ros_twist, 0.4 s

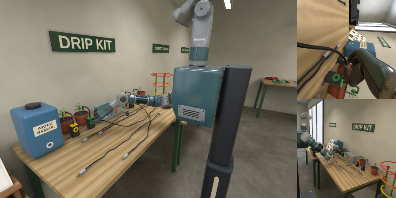R 634 74 90, 76 13 -64, -17 99 0, 2, tips 17 35 105, 19 59 109, 7 45 62, -10 44 55, -22 42 50. Base. Camera -75 616 513, 48 -82 -31, -86 -51 2

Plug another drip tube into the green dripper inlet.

twist: {linear: {x: 0.036, y: -0.027, z: -0.013}, angular: {x: -0.04, y: 0.31, z: -0.35}}
gripper: {position: 0.000}
thumb: {thumb_x: -0.001, thumb_y: -0.012, thumb_z: 0.007}
index: {index_x: -0.002, index_y: 0.007, index_z: 0.007}
middle: {middle_x: 0.000, middle_y: 0.000, middle_z: 0.000}
ring: {ring_x: 0.000, ring_y: 0.000, ring_z: 0.000}
little: {little_x: -0.001, little_y: 0.003, little_z: 0.000}
cmd_vel: {linear: {x: 0.000, y: 0.000}, angular: {z: 0.000}}
